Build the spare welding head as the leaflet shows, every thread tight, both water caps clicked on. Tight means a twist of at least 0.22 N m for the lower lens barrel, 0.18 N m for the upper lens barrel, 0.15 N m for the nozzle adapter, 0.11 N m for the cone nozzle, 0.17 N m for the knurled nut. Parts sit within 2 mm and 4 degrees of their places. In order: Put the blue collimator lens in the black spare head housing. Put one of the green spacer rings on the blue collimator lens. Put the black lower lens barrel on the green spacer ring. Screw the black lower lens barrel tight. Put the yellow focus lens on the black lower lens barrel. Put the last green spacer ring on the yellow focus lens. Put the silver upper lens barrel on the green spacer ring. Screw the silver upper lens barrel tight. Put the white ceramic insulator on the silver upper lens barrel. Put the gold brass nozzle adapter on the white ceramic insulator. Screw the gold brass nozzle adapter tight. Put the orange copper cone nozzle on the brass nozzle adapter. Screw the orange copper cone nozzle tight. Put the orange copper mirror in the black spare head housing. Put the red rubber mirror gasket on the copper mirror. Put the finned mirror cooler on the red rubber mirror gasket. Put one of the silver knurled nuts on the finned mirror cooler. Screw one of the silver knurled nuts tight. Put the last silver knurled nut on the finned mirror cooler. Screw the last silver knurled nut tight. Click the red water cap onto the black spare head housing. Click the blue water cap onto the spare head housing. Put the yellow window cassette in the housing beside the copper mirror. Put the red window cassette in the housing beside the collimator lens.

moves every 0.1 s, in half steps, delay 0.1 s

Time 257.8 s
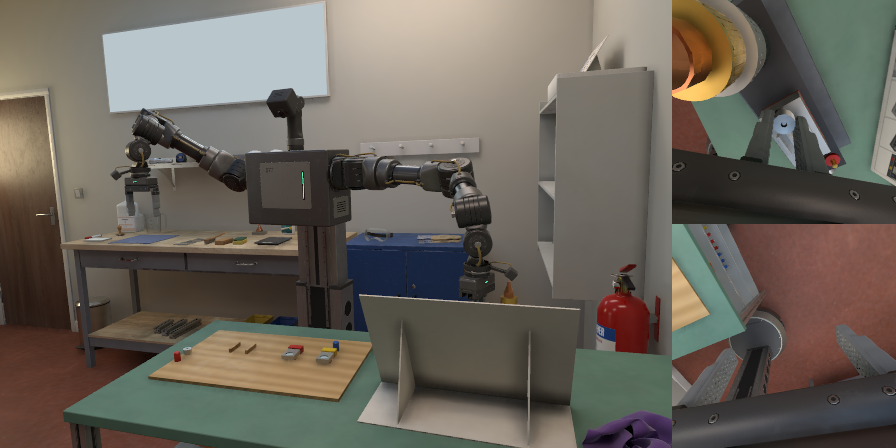C508 R332545670500600500411500546110e321465730 L585613562500600500426500432022e586520619

L501498502500630500500e499488498
L500500500500628500500
L500500500500628500500
L500500500499630498500
L500500500500630500500
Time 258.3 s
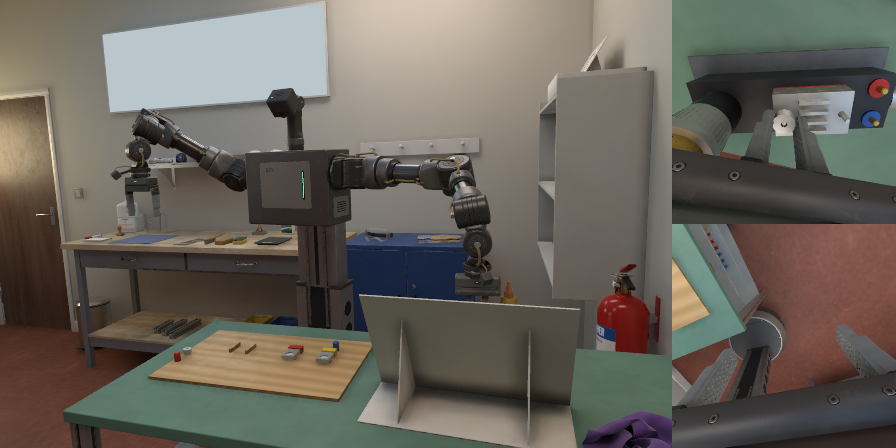C508 R332545670500600500411500546110e321465729 L585613562500600500406500534022e586519618

L500498500500630500500
L500498500500628500500
L500500500500624500500
L500500500500586500500
L500500500500546500512
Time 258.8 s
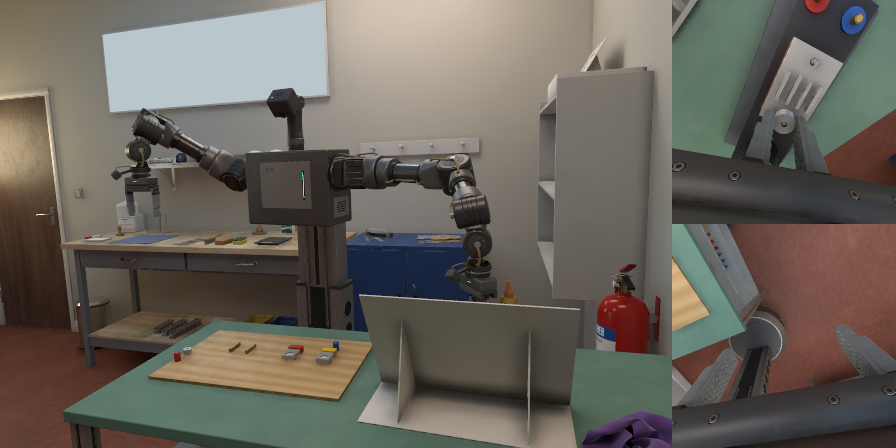C508 R332545670500600500411500546110e321465729 L585613562500600500484500599021e585518618

hold
L500500500500504500500
hold
L498498501500492500500
L498498501500452500500
